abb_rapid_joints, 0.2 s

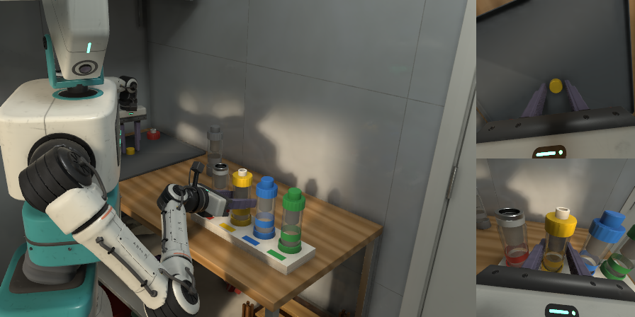R joints 36 12 -78 112 -22 -65 -117, 474 131 946, 82 48 -31, 51 -86 0, 50. L joints 100 111 -109 67 -90 80 -111, 157 756 875, -1 0 -100, -93 -38 1, 48. Torso joints 385. Camera 187 -981 1547, 21 90 -38, 98 -22 4
T_ROB_R: MoveAbsJ [36.1,11.8,-77.8,112.1,-22.0,-65.0,-117.4], vmax, fine, tool0;
T_ROB_R: g_MoveTo 50.4;
T_ROB_L: MoveAbsJ [100.1,111.1,-108.9,66.9,-89.9,80.1,-111.3], vmax, fine, tool0;
T_ROB_L: g_MoveTo 47.9;
Set_torso [384.7];

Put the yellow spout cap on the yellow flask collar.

T_ROB_R: g_MoveTo 38.1;
T_ROB_L: MoveAbsJ [100.1,111.6,-108.6,67.3,-90.0,79.9,-111.4], vmax, fine, tool0;
T_ROB_L: g_MoveTo 20.9;
